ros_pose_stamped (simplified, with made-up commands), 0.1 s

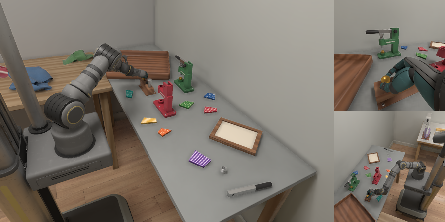R 507 448 871, 46 54 -71, 76 -65 0, 11, tips 13 22 105, 13 54 106, 6 37 55. Base. Camera 106 -688 1473, 36 73 -58, 90 -43 3
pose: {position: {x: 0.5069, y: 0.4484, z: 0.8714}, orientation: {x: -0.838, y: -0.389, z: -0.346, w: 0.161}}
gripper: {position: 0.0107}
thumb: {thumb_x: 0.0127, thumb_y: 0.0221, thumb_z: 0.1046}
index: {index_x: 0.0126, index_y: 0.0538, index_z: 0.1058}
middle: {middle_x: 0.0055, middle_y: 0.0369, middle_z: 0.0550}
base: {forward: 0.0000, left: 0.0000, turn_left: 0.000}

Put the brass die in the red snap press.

pose: {position: {x: 0.4815, y: 0.4160, z: 0.8877}, orientation: {x: -0.870, y: -0.311, z: -0.360, w: 0.129}}
gripper: {position: 0.0000}
thumb: {thumb_x: 0.0137, thumb_y: 0.0311, thumb_z: 0.1026}
index: {index_x: 0.0146, index_y: 0.0448, index_z: 0.1028}
middle: {middle_x: 0.0055, middle_y: 0.0379, middle_z: 0.0535}
base: {forward: -0.0001, left: -0.0001, turn_left: 0.000}
